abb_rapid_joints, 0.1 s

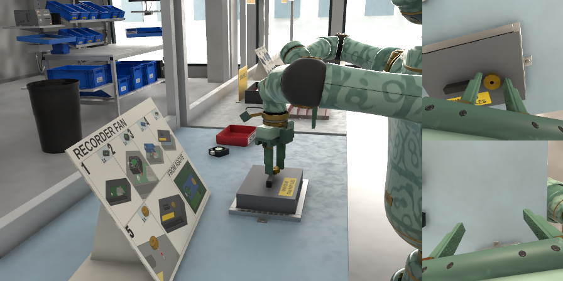R joints 119 67 -105 130 -115 107 -53, 379 -279 1005, -1 0 -100, -99 16 1, 110. L joints 109 5 -105 93 127 -90 77, 438 -38 949, 0 -1 -100, -57 -82 1, 40. Torso joints 294. Camera 449 990 1350, 14 -94 -30, -99 -14 -3
T_ROB_R: MoveAbsJ [119.5,67.2,-104.6,129.7,-114.8,107.3,-53.5], vmax, fine, tool0;
T_ROB_R: g_MoveTo 110.0;
T_ROB_L: MoveAbsJ [109.4,5.1,-104.5,92.7,126.9,-90.2,76.6], vmax, fine, tool0;
T_ROB_L: g_MoveTo 40.0;
Set_torso [294.1];

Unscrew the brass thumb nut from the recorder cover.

T_ROB_L: MoveAbsJ [105.2,6.2,-99.8,93.1,124.6,-95.7,52.2], vmax, fine, tool0;
